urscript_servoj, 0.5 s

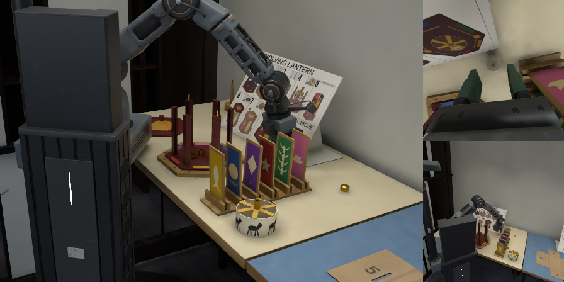R joints 92 42 95 14 33 -48, 70 -526 876, 13 -18 -97, -82 -58 0, 48. Torso joints 506. Base. Camera -1350 -533 1449, 92 14 -37, 16 -99 2
servoj([1.5994, 0.7304, 1.6583, 0.2465, 0.5836, -0.8379])
rq_move(125)
set_torso([0.506])
set_base([0.000, 0.000, 0.0000])

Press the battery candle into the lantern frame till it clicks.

servoj([1.5996, 0.8383, 1.6433, 0.3054, 0.4954, -0.9003])
